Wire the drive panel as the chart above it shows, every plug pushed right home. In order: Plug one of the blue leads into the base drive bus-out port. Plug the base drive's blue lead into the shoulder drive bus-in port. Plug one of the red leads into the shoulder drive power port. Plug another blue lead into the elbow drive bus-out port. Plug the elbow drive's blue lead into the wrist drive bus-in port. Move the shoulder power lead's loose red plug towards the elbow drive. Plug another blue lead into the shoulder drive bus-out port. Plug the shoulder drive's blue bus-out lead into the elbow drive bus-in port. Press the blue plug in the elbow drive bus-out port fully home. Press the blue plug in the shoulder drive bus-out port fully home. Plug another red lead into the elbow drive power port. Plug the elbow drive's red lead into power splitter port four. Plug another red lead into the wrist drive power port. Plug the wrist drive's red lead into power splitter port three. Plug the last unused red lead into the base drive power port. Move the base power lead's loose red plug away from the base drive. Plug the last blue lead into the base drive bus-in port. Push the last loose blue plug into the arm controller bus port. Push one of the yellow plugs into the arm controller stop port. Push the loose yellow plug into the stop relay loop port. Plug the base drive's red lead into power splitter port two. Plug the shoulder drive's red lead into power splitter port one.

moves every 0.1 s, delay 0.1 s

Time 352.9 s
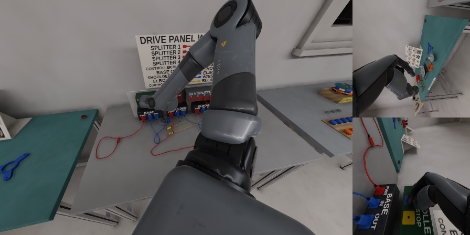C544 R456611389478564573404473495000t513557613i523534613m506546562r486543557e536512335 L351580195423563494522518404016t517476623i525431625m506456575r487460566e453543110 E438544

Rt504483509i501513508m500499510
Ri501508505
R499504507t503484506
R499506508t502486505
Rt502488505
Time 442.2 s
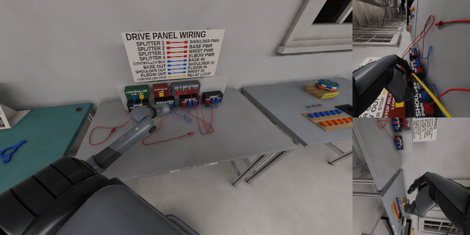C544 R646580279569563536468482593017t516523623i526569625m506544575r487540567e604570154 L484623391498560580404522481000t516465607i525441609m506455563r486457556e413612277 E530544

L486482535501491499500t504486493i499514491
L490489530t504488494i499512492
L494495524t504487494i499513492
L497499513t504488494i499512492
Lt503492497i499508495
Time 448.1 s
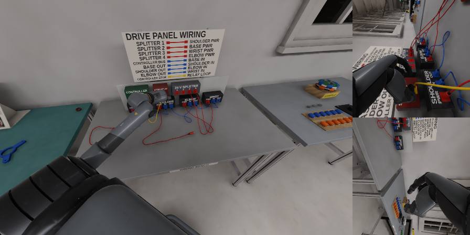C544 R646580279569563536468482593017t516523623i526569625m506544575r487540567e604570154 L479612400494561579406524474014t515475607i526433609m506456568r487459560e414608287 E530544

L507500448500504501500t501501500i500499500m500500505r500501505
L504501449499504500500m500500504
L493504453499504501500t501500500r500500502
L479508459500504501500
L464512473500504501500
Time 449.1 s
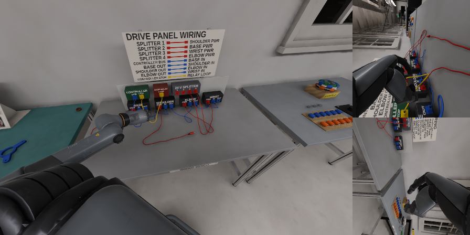C544 R646580279569563536468482593017t516523623i526569625m506544575r487540567e604570154 L455620369504562578403521488016t517476607i526432609m506456575r487460567e387583253 E530544

L477506501500502500500
Re500500500 L476507502e494447519
L474507503500502500500e499473511
Re500500500 L473508501500503500500e500493500
L471509499499503501500e500500497
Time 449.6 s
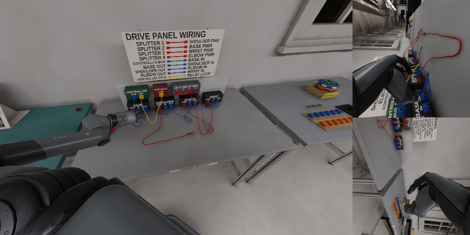C544 R646581279569563536468482593017t516523623i526569625m506544575r487540567e604570154 L441623370506562578402520492016t517476607i526432609m506456575r487460567e381555260 E530544

L466510500499502501500e500501497
L458512501500503500500e500503499
L451513502500503500500e500507500
L448513503500503501500e501511499
L449514503500503501500e501517503
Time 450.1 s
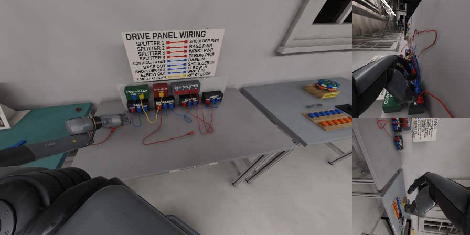C544 R646580279569563536468482593017t516523623i526569625m506544575r487540567e604570154 L419629370510563577402519497016t517476607i526431609m506456575r487460567e381556259 E530544

L454515502500503500500e502515505
L462516501e502512508
L474516502e502510510
L485514501e502508506
L493508501e501504504
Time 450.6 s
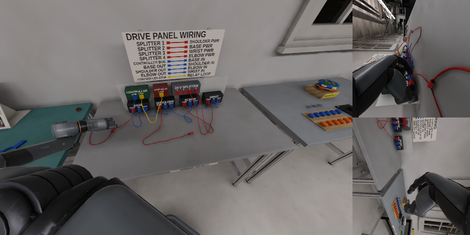C544 R646580279569563536468482593017t516523623i526569625m506544575r487540567e604569154 L399638370513563577402519501016t517476607i526431609m506456575r487460567e382563263 E530544

L498502500e500503501
hold
hold
L499510500
L497520501500499500500t501498500i500502499m500500499r500500499
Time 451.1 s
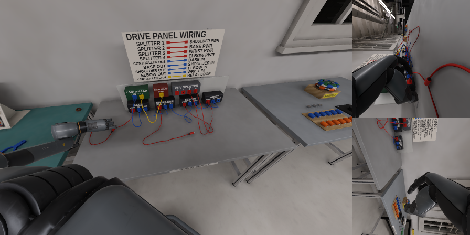C544 R646580279569563536468482593017t516523623i526569625m506544575r487540567e604570154 L398639371512563577402519500016t517476607i526431609m506456575r487460567e383565263 E530544

L497524501t500498500i500502500m500501500r500500499
L498523501500499500500t500499500
L499519500t500497499i500503499m500500498r500500498
L500513499t500501500i500500501m500499500r500500501
L500506499t500499500i500502500m500499500r500500501
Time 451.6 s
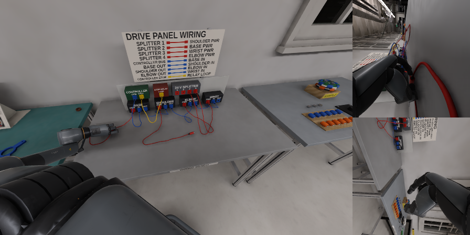C544 R646580279569563536468482593017t516523623i526569625m506544575r487540567e604569154 L397650371512562577402519499011t517473607i526435608m506456573r487460565e385573266 E530544

Lt501497500i500504499m500500497r500500498
Lt501496499
Lt501496499i499504498r500500497
L499503500t501497500m500500497r500500497
Li500503500m500500497r500500497
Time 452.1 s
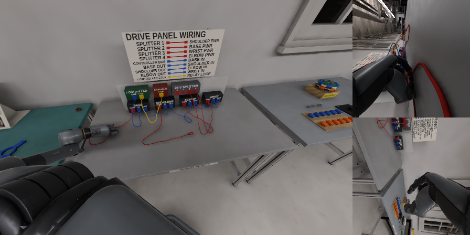C544 R646580279569563536468482593017t516523623i526569625m506544575r487540567e604570154 L398651371511562577402519499006t517469606i525438607m506456570r487460563e385574266 E530544

Lt501498500m500500497r500500497
Lt501498500i500502501m500500497r500500497
Lt501497499i500503500m500500497
Lm500500497r500499498
Lt501496499i500505499m500499498
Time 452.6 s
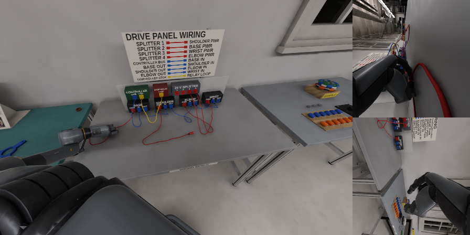C544 R646580279569563536468482593017t516523623i526569625m506544575r487540567e604570154 L398651371512562577402519499003t518467606i525440607m506456565r487460558e385574266 E530544

L499501500t501492497i499509497m500499500r500498499
L499496500t501489496i499511495
L500485498t502489495m500500499
L505473494t502488496i499511495r500499499
L515470482t502493498i499507497
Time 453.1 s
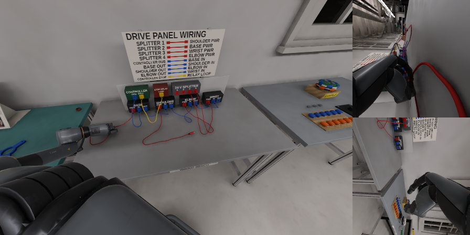C544 R646580279569563536468482593017t516523623i526569625m506544575r487540567e605569154 L398647370511563577402519499001t516466606i525441608m506455564r486457557e384571265 E530544

L526473471500500500500t502495499i500506498
L532483463500499500500t502495498i499507496e500495452
L535492462500498499500t502493497i499508495e506512448
L539496466501498498500t502491496i499509494e511521452
L545497473501498497500t502492497i499508495e512518462
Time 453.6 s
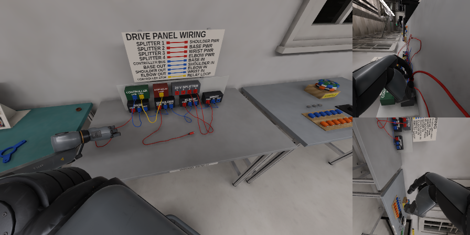C544 R646580279569563536468482593017t516523623i526569625m506544575r487540567e604570154 L413637354509563577402519496001t517465607i525442608m506455563r486457556e383566245 E530544

L550498483500498497500t502491496i499509494e510515477
L553498491499498497500t502492497i499508495
L554498499500497496500t502495498i500506496
L553498504500497496500i499507496
L553498506500497497500
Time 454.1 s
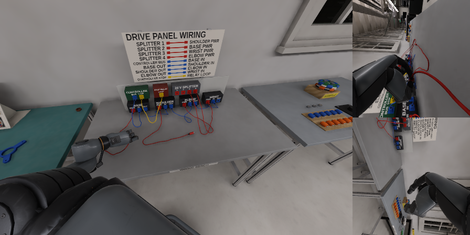C544 R646581279569563536468482593017t516523623i526569625m506544575r487540567e604570154 L441636348509562578404525491001t517466607i525441608m506455563r486457556e388575233 E530544

L554498506500497497500t502493497i499508495
L554497506500496496500t502491496i499509494
L553496506500496496500t502490495i499511493
L552495509500497497500t503488495i499512493
L551494512500497497500t503487494i499513492
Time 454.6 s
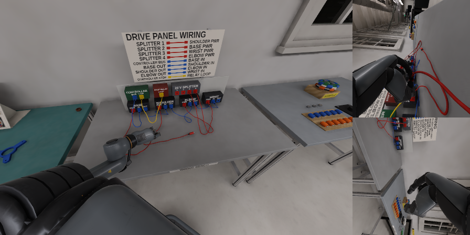C544 R646581279569563536468482593017t516523623i526569625m506544575r487540567e604570154 L470635351507562578406530485001t516466607i525442608m506455563r486457556e392590241 E530544

L549491517499497496500
L547487522499497496500t504486494i499515491e519529541
L544484527500497497500e522526545
L541483530500496497500e524521548
L539481532500497497500e526516548
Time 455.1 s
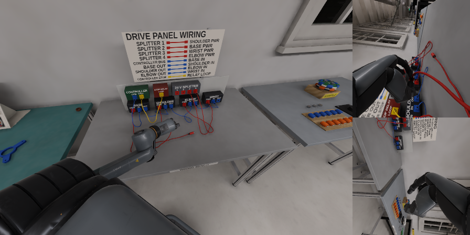C544 R646580279569563536468482593017t516523623i526569625m506544575r487540567e604570154 L496628363506562579409536479000t517466607i525442609m506455563r486457556e402605261 E530544

L538481533500497497500e529513547
L535481535500497497500e531509546
L532483539499497497500e532505543
L524485544499498497500
L516488549500498498500
